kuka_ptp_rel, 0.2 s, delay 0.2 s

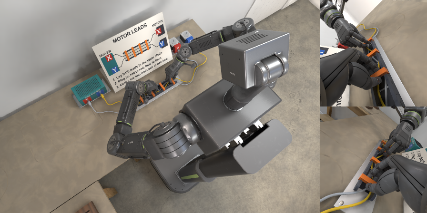R joints 66 41 -109 92 115 -34 -62, 399 -98 36, -15 3 -99, 0 100 3, 7, tips 13 28 104, 20 48 106, 5 48 106, -8 35 47, -18 35 43. L joints 23 31 -52 98 64 -59 -45, 399 44 35, -1 -4 -100, -9 100 -4, 7, tips 13 -29 104, 20 -48 105, 6 -49 104, -8 -36 47, -18 -34 43. Torso joints 824. Base. Camera 11 350 1133, 25 -25 -94, -58 -81 6

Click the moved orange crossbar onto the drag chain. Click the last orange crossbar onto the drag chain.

R: PTP_REL {A1 0.05, A2 -0.04, A3 0.10, A4 -0.09, A5 0.08, A6 -0.17, A7 0.00}
R: GRIP(0.0)
R: SET_thumb({thumb_x -0.5, thumb_y -6.0, thumb_z 2.9})
R: SET_index({index_x -0.1, index_y 2.5, index_z 0.8})
R: SET_middle({middle_x 0.5, middle_y 3.5, middle_z 1.7})
R: SET_ring({ring_x -1.0, ring_y 0.9, ring_z 0.2})
L: PTP_REL {A1 0.10, A2 -0.02, A3 0.02, A4 0.00, A5 0.06, A6 -0.12, A7 0.06}
L: GRIP(0.0)
L: SET_thumb({thumb_x -1.6, thumb_y 6.8, thumb_z 2.3})
L: SET_index({index_x 0.1, index_y -4.3, index_z 0.7})
L: SET_middle({middle_x 0.4, middle_y -2.8, middle_z 1.0})
